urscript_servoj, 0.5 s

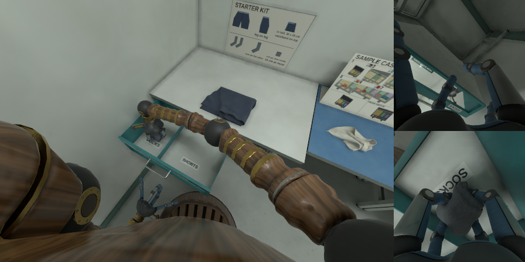R joints -29 58 -72 47 55 -78 90, 543 373 660, 1 3 -100, 96 -27 0, 40, tips 0 -30 178, 30 0 178, 0 30 178, -29 0 179. L joints 8 -39 22 69 133 -73 -147, 233 286 515, 94 -34 -5, -5 2 -100, 30, tips 0 25 179, 146 0 158, 0 -24 179, -144 0 159. Torso joints 285. Base. Head 10 58. Camera 100 15 1515, 52 9 -85, 18 -98 0
servoj([-0.5143, 1.0160, -1.2603, 0.8155, 0.9665, -1.3606, 1.5645]) # right
rq_move(202) # right
set_thumb([0.000, -0.030, 0.178]) # right
set_index([0.030, 0.000, 0.178]) # right
set_middle([0.000, 0.030, 0.178]) # right
set_ring([-0.029, 0.000, 0.179]) # right
servoj([0.1351, -0.6733, 0.3781, 1.2124, 2.3297, -1.2776, -2.5693]) # left
rq_move(216) # left
set_thumb([0.000, 0.025, 0.179]) # left
set_index([0.146, 0.000, 0.158]) # left
set_middle([0.000, -0.024, 0.179]) # left
set_ring([-0.144, 0.000, 0.159]) # left
set_torso([0.285])
set_base([0.000, 0.000, 0.0000])
set_head([0.1759, 1.0137])

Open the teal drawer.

servoj([-0.5241, 1.0077, -1.2593, 0.8210, 0.9591, -1.3573, 1.5798]) # right
rq_move(203) # right
set_middle([0.000, 0.030, 0.179]) # right
set_ring([-0.029, 0.000, 0.178]) # right
set_thumb([0.000, 0.026, 0.179]) # left
set_middle([0.000, -0.025, 0.179]) # left
set_ring([-0.147, 0.000, 0.157]) # left
set_base([0.000, 0.000, 0.0001])
set_head([0.1730, 1.0136])
